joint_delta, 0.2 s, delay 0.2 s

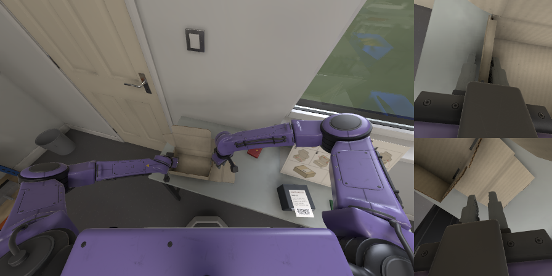R joints 92 28 60 107 -78 -71 63, 417 -70 105, 1 2 -100, 61 -79 -1, 19. L joints 62 51 72 107 -147 -59 96, 491 196 22, 56 -4 -83, -17 -98 -7, 24. Torso joints 843. Base. Head 0 55. Camera 118 -1 768, 57 0 -82, 0 -100 0

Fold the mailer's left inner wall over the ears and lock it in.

R514561460532475522685496 L481492504483455509524500 T499 B500500500
